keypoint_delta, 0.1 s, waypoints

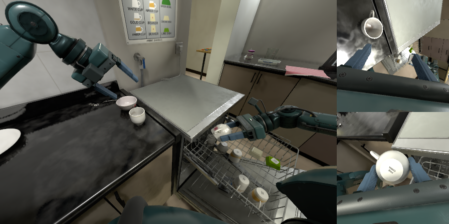R 213 335 307, -88 47 8, 23 26 94, 66. L -150 159 349, 51 78 35, 81 -57 9, 91. Base. Head -14 37. Camera 1226, 0 60 80, 100 0 0

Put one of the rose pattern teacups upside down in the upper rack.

R503547522524549514541543499 L517511528477544480453503499 B500500500 E501500
